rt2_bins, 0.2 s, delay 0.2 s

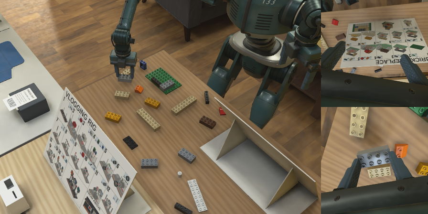R 440 -392 73, 1 -1 -100, -54 84 -1, 57. L 351 288 420, 0 0 -100, 50 87 0, 110. Base. Camera 1229 515 1144, -51 -45 -73, -66 75 0

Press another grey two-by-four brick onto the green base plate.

0 90 143 130 129 127 184 147 128 128 128 128 128 128 0 128 128 128
